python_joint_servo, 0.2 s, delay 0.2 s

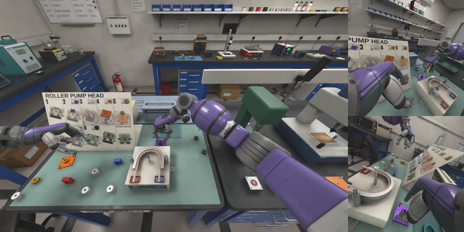R joints 74 12 -57 67 84 -74 -40, 494 59 88, -19 5 -98, 11 99 3, 18, tips 15 24 124, 15 70 126, 7 44 75, -10 40 66. L joints -7 73 21 98 126 -61 -13, 383 345 185, -18 -68 -71, -97 25 0, 25, tips 15 -19 124, 15 -75 126, 6 -44 74, -10 -40 66. Torso joints 494. Base. Head 0 41. Camera 135 0 545, 75 0 -66, 0 -100 0
right.servo_j([1.290, 0.218, -1.001, 1.173, 1.465, -1.285, -0.702])
right.gripper.move(0.018)
right.move_thumb(0.015, 0.024, 0.124)
right.move_index(0.015, 0.070, 0.126)
right.move_middle(0.007, 0.044, 0.075)
right.move_ring(-0.010, 0.040, 0.066)
left.servo_j([-0.123, 1.280, 0.363, 1.705, 2.197, -1.068, -0.220])
left.gripper.move(0.025)
left.move_thumb(0.015, -0.019, 0.124)
left.move_index(0.015, -0.075, 0.126)
left.move_middle(0.006, -0.044, 0.074)
left.move_ring(-0.010, -0.040, 0.066)
torso.move(0.494)
base.move(0.000, 0.000, 0.000)
head.move(0.001, 0.722)

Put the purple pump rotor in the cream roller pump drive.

right.servo_j([1.333, 0.092, -1.047, 0.911, 1.467, -1.257, -0.927])
right.move_thumb(0.015, 0.023, 0.124)
left.servo_j([-0.122, 1.280, 0.360, 1.704, 2.198, -1.068, -0.222])
left.move_thumb(0.016, -0.019, 0.124)
left.move_middle(0.006, -0.043, 0.073)
left.move_ring(-0.010, -0.041, 0.065)
